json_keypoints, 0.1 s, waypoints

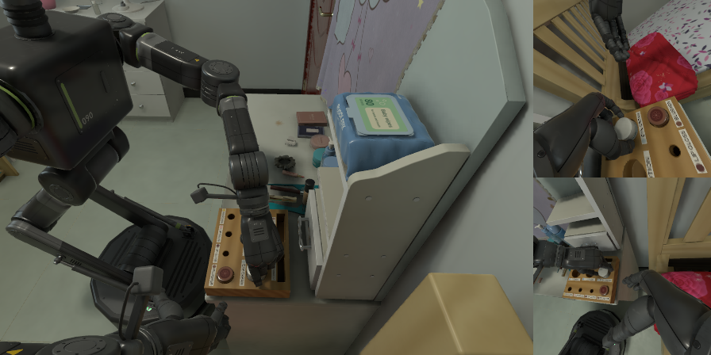R 446 -351 164, -41 67 -62, 87 7 -49, 96, tips 15 -12 123, 21 106 124, 4 106 125, -13 107 122, -28 104 102. L 525 -225 63, 1 -1 -100, -42 91 -1, 29, tips 15 -16 124, 15 -76 126, 7 -45 63, -10 -43 56, -22 -42 51. Base. Camera 608 -510 639, -14 69 -71, 98 20 0
{"right": {"points": [495.0, -431.6, 238.2, 395.8, -355.2, 192.5, 496.4, -346.7, 135.5], "thumb": [15.0, -12.0, 123.1], "index": [21.1, 105.6, 124.2], "middle": [4.0, 106.3, 125.3], "ring": [-12.5, 106.7, 121.6], "little": [-28.1, 104.4, 102.2]}, "left": {"points": [524.3, -224.2, 182.7, 515.1, -202.6, 62.5, 535.8, -247.3, 63.0], "thumb": [14.7, -16.0, 124.3], "index": [14.9, -75.8, 125.7], "middle": [6.7, -44.7, 63.1], "ring": [-10.0, -43.0, 56.0], "little": [-21.7, -41.5, 51.0]}, "base": [0.0, 0.0, 0.000]}

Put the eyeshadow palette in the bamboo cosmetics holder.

{"right": {"points": [495.1, -431.6, 238.3, 395.9, -355.3, 192.6, 496.5, -346.7, 135.6]}, "left": {"points": [525.7, -224.7, 183.4, 513.3, -198.9, 63.4, 537.5, -250.9, 63.4], "thumb": [14.8, -10.4, 124.2], "index": [15.0, -82.7, 125.6], "middle": [6.7, -43.2, 69.0], "ring": [-10.0, -41.6, 59.4], "little": [-21.7, -41.0, 53.9]}, "base": [-0.1, -0.2, 0.000]}
